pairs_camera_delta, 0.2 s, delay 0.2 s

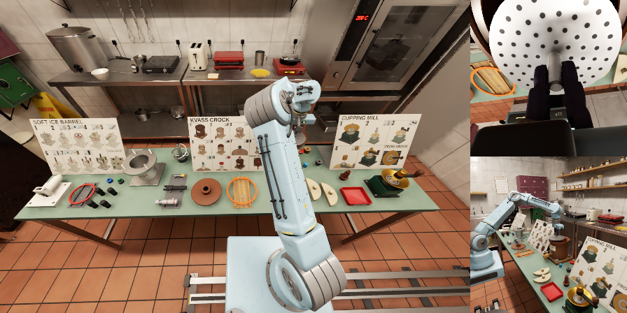R 278 -123 760, -1 65 76, 100 -1 1, 13. Base. Head 0 49. Camera 721, 0 -66 -75

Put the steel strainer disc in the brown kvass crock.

position x=+0 y=-9 z=+28 rotation rx=+0.1 ry=-0.1 rz=+0.0 grip=-13 | base forward=+0 left=+0 turn_left=+0.0
